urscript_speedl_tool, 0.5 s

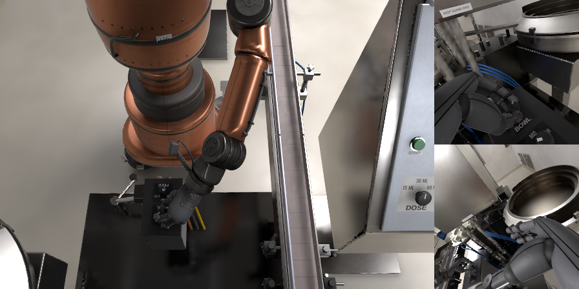R -477 554 499, 90 24 -37, -43 28 -86, 81, tips 13 -10 103, 18 89 104, 3 90 105, -11 90 102. L -124 839 249, -57 82 8, 21 6 98, 10, tips 13 -28 103, 20 -52 106, 5 -49 105, -9 -37 47. Camera 1842, 0 89 45, 100 0 0

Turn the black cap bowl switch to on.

speedl(in_tool([0.000, 0.000, 0.000, 0.00, 0.00, 0.00]), a=5) # right
rq_move(0) # right
set_thumb([0.000, 0.000, 0.000]) # right
set_index([0.000, 0.000, 0.000]) # right
set_middle([0.000, 0.000, 0.000]) # right
set_ring([0.000, 0.000, 0.000]) # right
speedl(in_tool([0.003, -0.001, -0.003, 0.00, 0.00, 0.00]), a=5) # left
rq_move(170) # left
set_thumb([0.002, 0.042, 0.007]) # left
set_index([0.002, -0.044, 0.005]) # left
set_middle([0.000, -0.037, 0.005]) # left
set_ring([0.000, 0.001, 0.004]) # left
